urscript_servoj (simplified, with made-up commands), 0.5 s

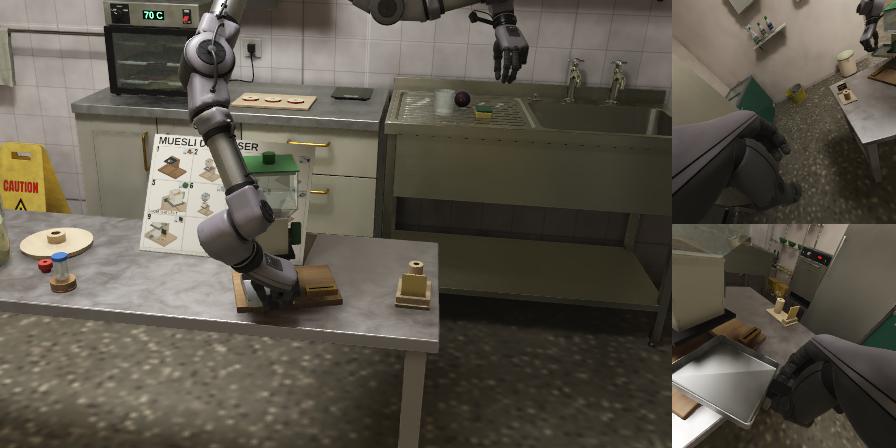R joints -26 49 44 133 -56 -99, 95 -567 87, -8 26 -96, 96 29 0, 13, tips 15 32 124, 22 61 125, 5 60 125, -12 42 56, -28 40 51. L joints 57 -4 49 35 -95 -68, 666 118 420, -1 -2 -100, -20 98 -2, 39, tips 15 -20 124, 23 -74 125, 5 -74 125, -11 -40 66, -27 -38 60. Torso joints 707. Base. Camera 209 -1749 756, 1 92 -39, 100 1 3
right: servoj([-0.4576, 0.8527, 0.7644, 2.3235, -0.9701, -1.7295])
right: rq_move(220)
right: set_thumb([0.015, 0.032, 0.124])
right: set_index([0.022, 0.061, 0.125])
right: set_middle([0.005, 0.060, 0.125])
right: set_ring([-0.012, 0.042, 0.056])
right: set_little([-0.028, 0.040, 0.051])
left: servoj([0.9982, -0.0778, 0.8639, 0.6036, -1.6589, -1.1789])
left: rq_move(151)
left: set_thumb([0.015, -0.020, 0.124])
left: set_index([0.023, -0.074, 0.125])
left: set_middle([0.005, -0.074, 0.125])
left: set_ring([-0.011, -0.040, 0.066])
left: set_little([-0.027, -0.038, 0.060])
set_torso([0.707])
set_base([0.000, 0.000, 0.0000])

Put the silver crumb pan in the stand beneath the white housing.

right: servoj([-0.4909, 0.8285, 0.8426, 2.3516, -0.8826, -1.6811])
right: rq_move(255)
right: set_thumb([0.020, 0.066, 0.107])
right: set_index([0.020, 0.042, 0.117])
right: set_middle([0.005, 0.042, 0.116])
right: set_little([-0.027, 0.040, 0.051])
left: set_thumb([0.015, -0.019, 0.124])
set_base([0.000, 0.000, 0.0003])
